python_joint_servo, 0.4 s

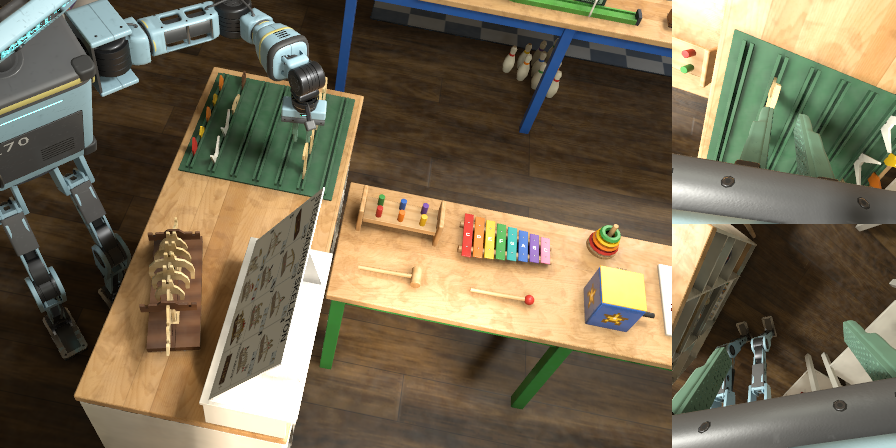R joints -2 131 33 104 127 -84 33, 433 -345 374, 0 0 -100, 0 -100 0, 110. L joints 107 89 -84 92 90 -93 -37, 391 595 198, -1 0 -100, -65 -76 1, 22. Torso joints 454. Base. Camera 1369 -210 1567, -41 42 -81, 61 79 9
right.servo_j([-0.042, 2.293, 0.579, 1.822, 2.221, -1.466, 0.571])
right.gripper.move(0.110)
left.servo_j([1.868, 1.548, -1.462, 1.611, 1.570, -1.627, -0.639])
left.gripper.move(0.022)
torso.move(0.454)
base.move(0.000, 0.000, 0.000)

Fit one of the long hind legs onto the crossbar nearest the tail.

left.servo_j([1.831, 1.556, -1.471, 1.527, 1.561, -1.577, -0.862])
